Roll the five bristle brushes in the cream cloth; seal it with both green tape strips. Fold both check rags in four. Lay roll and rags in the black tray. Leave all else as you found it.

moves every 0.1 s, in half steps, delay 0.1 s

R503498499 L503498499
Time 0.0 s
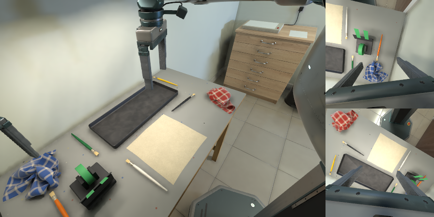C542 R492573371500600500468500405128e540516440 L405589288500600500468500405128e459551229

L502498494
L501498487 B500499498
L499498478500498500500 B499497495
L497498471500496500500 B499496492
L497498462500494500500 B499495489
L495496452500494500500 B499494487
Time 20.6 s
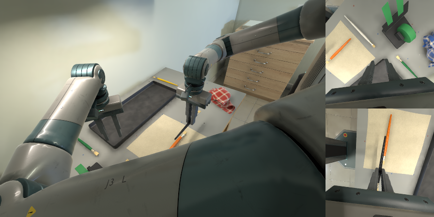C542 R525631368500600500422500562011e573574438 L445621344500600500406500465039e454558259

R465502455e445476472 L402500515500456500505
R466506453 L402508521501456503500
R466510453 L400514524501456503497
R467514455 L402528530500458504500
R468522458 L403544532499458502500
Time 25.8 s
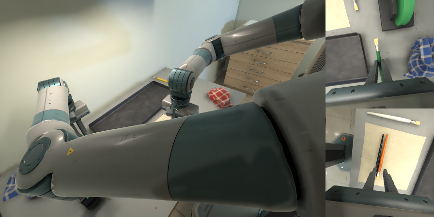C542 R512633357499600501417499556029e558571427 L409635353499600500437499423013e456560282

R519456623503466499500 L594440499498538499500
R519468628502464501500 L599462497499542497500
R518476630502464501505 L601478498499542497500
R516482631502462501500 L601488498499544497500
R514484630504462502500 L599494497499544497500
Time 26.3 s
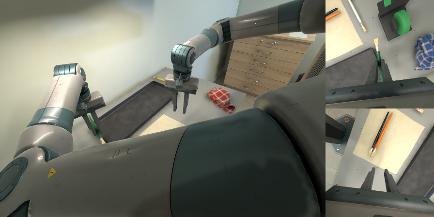C542 R515625385498600502405498532034e571558445 L429624353498600500417499444013e454558271

R511488631504460502500 L597496496499544497500
R507490631504460502504 L596498495499544497500
R502492632504458500500 L594498495499544497500
R496494631504458500500 L593502492498542499500
R492498629504456500500 L589502490498542499500
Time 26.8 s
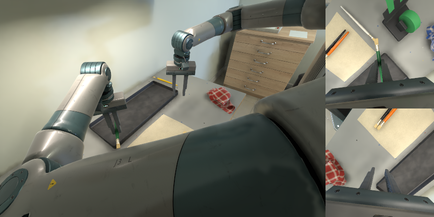C542 R515623413497600503400497502038e587549458 L449624352499600500403499474013e455560268

R486500629504456502500 L589504490500542500500
R481502625504454502500 L586502491501544498500
R476504622506454502505 L585504491499544497500e501504507
R471504618506454501500 L583504490499544497500
R468508615506454501497 L582506487498542499500
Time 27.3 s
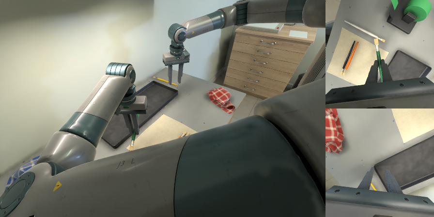C542 R511623441495600504405497468043e595544462 L468625351499600500400499507013e456562267

R465512611506454501500 L582508487500542500500
R464516609506454501500 L582510487500542500500
R462522608506454501500 L582514487501542498500
R460532607506454501500 L580522486498542499500
R463550602506456501500 L580536486498542499500
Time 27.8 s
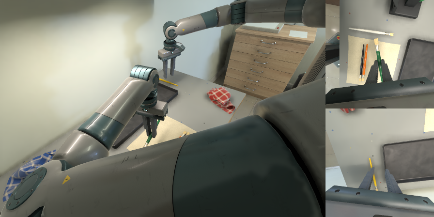C542 R502627465494600505422498438040e591543461 L485628349499600500407499538013e457564269

R466568594506460502500 L577548488498542499500
R475582574506468502500 L565562491501536498500
R483584549504478502500 L549570493501526498500
R492570525504488500500 L529562493501516498500
R496548509504494500500 L515544496
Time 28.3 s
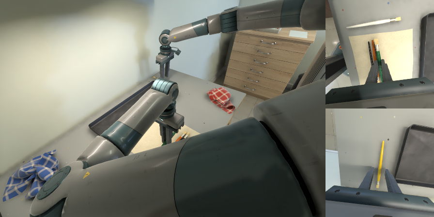C542 R496643483492600505439499420040e580550454 L499640347500600500421500561013e460572272

R498526499 L505522498
hold
hold
hold
hold
hold
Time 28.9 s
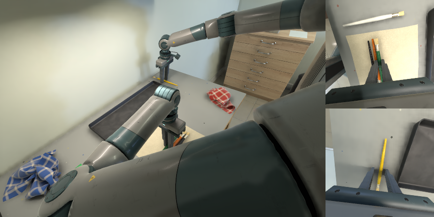C542 R495648483492599507441501419040e577553452 L500644347500600500422500563013e462575271

L499498497
R502496496 L499500497
hold
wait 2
R501498498499500502495 L501498498499500502506
R501498498499500502488 L500498500499500502490
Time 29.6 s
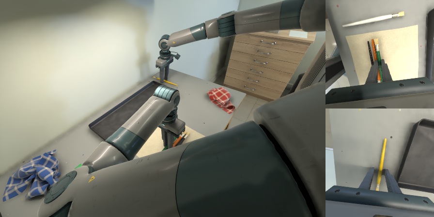C542 R495648483492599507441501419040e577553452 L500645347500600500422500562013e462575271

R502498496
R502496496500500500493 L502498501500500500515
L503498499500500500503
hold
L501498498
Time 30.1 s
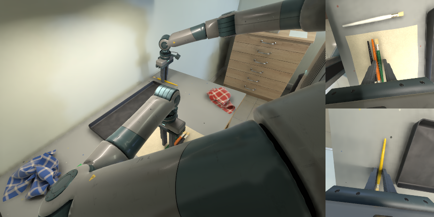C542 R495647483492599506441500419021e578553452 L500644347499600500422500562016e462575272

R501498498500500500493
hold
hold
L501498498500500500505
R503496497500500500495
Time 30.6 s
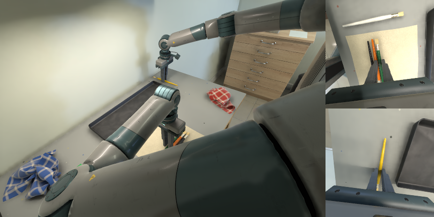C542 R495648483492599506441500419014e577553452 L500644347499600500422500562016e462575272

hold
hold
hold
R501498498500500500496
hold
hold
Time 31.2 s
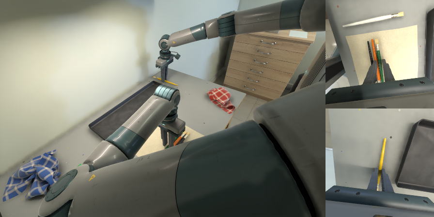C542 R495647483492599506441500419012e577553452 L500644347499600499422500562021e462575272

hold
R503486497502502501500 L501488498
R505472493 L500474496502502501505
R511450479499510502500 L495450491502510501500
R517434460499518502500 L490434487500520500500
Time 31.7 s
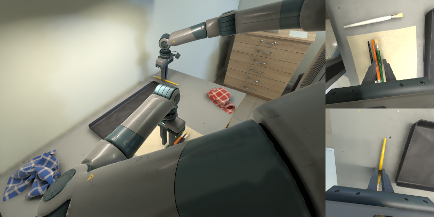C542 R495645483492599507440500420012e578552453 L500642347499600500422499563026e462574272

R527430438500530500500 L482432481500532500500
R535434419498538499500 L478444475498538499500
R540446408498544499500 L473458471500544500500
R541456404498546499500 L473470471498544499503
R539466406498546499500 L473478471500546500500
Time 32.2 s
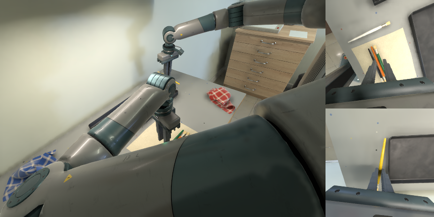C542 R502632468492599509422500437012e589545460 L495630342499600500441499581026e457565268

R539472406498546499500 L473484471500544500500
R539478406498546499500 L473488471500544500500
R539480404498546499500 L473490471498544499500
R541484404498546499500 L473492471500546500500
R541486404498546499500 L473496471500546500503
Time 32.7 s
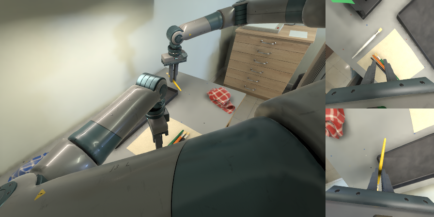C542 R510627448496599511405499468012e594544462 L489627336500600500471500596029e454558260

R540488406498546499500 L473498471500546500500
R539488406498546499500 L474500474500544500500
R539490406498546499500 L473502471500544500500
R540492406498546499500 L473506471500544500503
R540492406498546499500 L473508471499544502500e498478469
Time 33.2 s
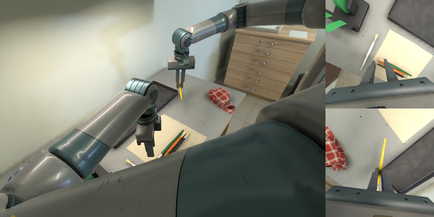C542 R519624428499599511400499502012e594547461 L483627330500600500505500600035e454553252

R540494406498546499500 L475512472499544502500
R540496406498546499500 L474516474499546502500
R540496408498546499500 L472524473500546500500
R538496407498546499500 L472536473500546500500
R538496407498544499500 L475550472500544500503
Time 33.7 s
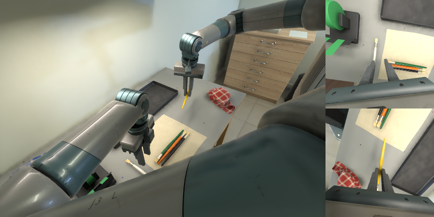C542 R528623408503599510407499536012e590552458 L477631324499600500539500592035e454549244

R537498414500542500500e465524476 L478566475500536500500
R534498425501536498500e468524478 L484576482500528500500
R526498444501528498500 L491568490500516500500
R518498464498518499500 L497548497
R511498481498510499500 L501524498
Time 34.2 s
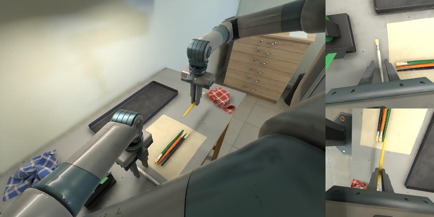C542 R534623392506599509420499560012e583558453 L473646320500600500559500581038e456553240

hold
hold
hold
hold
L502498501500502500500
R502500501
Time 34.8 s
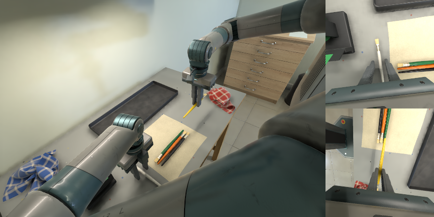C542 R535623390507599508422500562012e582560452 L473648320500600500559500581038e457554240

R503500503
hold
hold
hold
hold
L503498499499500502494
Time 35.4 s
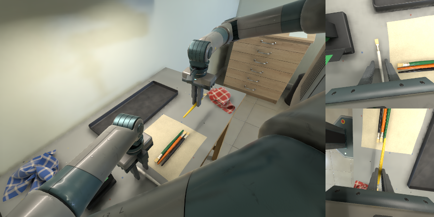C542 R535623391507599508422500562012e583560452 L473648320500600500560500580038e457554241

hold
hold
L502498501
L502498501500500500491
hold
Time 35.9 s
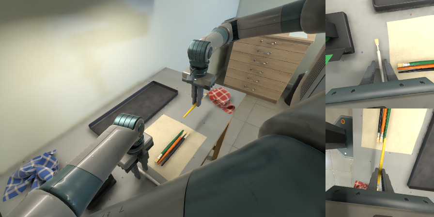C542 R535623391507599508422500562012e583560452 L473648320499600500560501580032e457554241

L502498501500500500492
hold
L502498501500500500494
hold
hold
